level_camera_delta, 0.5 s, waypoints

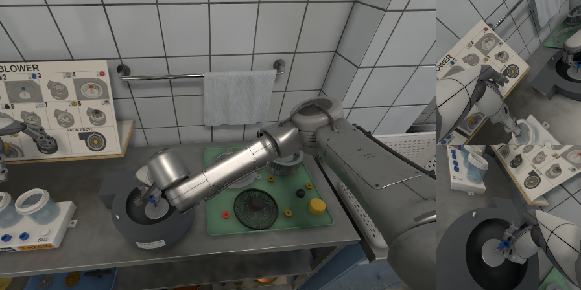R -201 555 356, 0 100 -1, -75 0 66, 13, tips 16 34 134, 26 65 136, 7 61 135, -11 46 60. L -478 384 353, 0 100 1, -26 0 -97, 104, tips 9 10 133, 25 -112 135, 6 -113 135, -11 -113 131. Base. Camera 662, 0 69 73, 100 0 0

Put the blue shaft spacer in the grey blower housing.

R500520500500500500487t499514496i500494498m499493497r500499500 L500500500 B500500500
